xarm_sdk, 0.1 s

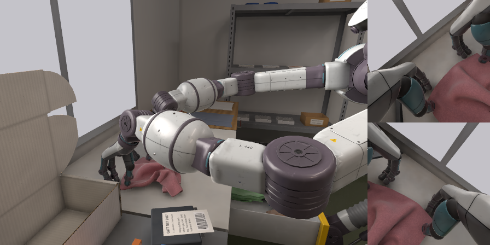R 951 63 822, -8 0 -100, 100 6 -8, 33, tips 21 31 153, 30 84 154, 6 84 154. L 948 255 823, -8 1 -100, -98 16 8, 31, tips 21 -32 153, 30 -84 155, 5 -84 154. Base. Camera 571 898 1273, 22 -92 -31, -97 -23 1
right.set_servo_cartesian([950.8, 62.9, 822.1, -175.6, -0.3, 93.3])
right.set_gripper_position(236)
right.move_thumb(21.3, 31.0, 153.4)
right.move_index(29.8, 84.3, 154.4)
right.move_middle(5.6, 84.4, 154.4)
left.set_servo_cartesian([947.5, 254.8, 822.6, 175.3, 0.0, -99.2])
left.set_gripper_position(223)
left.move_thumb(20.6, -32.5, 153.0)
left.move_index(30.1, -83.8, 154.5)
left.move_middle(5.4, -84.5, 154.4)
base.move(0.0, 0.0, 0.0)

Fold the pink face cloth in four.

right.set_servo_cartesian([950.8, 62.8, 819.1, -175.5, -0.2, 93.4])
right.set_gripper_position(229)
right.move_thumb(21.2, 31.2, 153.4)
right.move_index(29.9, 84.5, 154.5)
right.move_middle(5.6, 84.3, 154.5)
left.set_servo_cartesian([947.4, 255.6, 820.6, 175.4, -0.1, -99.2])
left.set_gripper_position(230)
left.move_thumb(20.9, -31.6, 153.2)
left.move_index(30.0, -83.9, 154.5)
left.move_middle(5.4, -84.6, 154.4)
base.move(-0.2, 0.0, 0.0)
